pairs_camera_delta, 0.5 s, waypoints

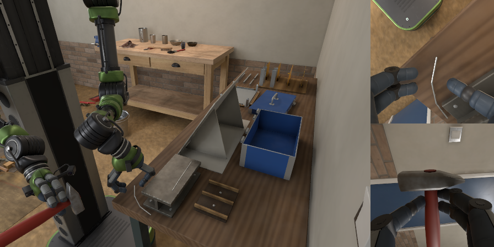R -293 189 527, 71 24 -66, -5 -92 -39, 14, tips 0 -17 145, 12 14 146, -12 14 146. L -165 204 719, 2 87 49, 96 -14 22, 38, tips 0 28 130, 12 -27 131, -12 -27 131. Base. Camera 551, -2 -87 -50

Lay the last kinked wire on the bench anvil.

R: position x=+0 y=-1 z=+0 rotation rx=-0.2 ry=+0.2 rz=+0.0 grip=-14 thumb thumb_x=+0 thumb_y=+26 thumb_z=-13 index index_x=+0 index_y=-25 index_z=-12 middle middle_x=+0 middle_y=-22 middle_z=-11 | L: position x=+1 y=+4 z=+4 rotation rx=+0.2 ry=+2.9 rz=+1.7 grip=-17 thumb thumb_x=+0 thumb_y=-10 thumb_z=-2 index index_x=+0 index_y=+10 index_z=-1 middle middle_x=+0 middle_y=+10 middle_z=-1 | base forward=+0 left=+0 turn_left=+0.0
